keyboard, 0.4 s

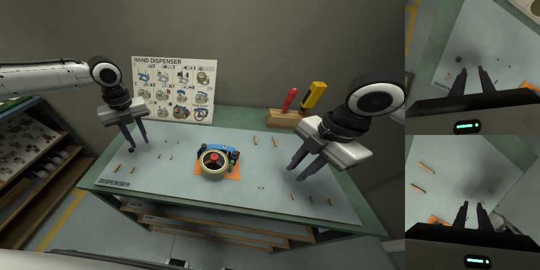R 286 372 208, 0 100 -1, 30 0 -96, 27. L -241 387 345, 0 100 0, 87 0 49, 36. Base. Head 8 45. Camera 464, 0 71 70, 100 0 0

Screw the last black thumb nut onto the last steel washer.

L> a31 f8 w4 q29
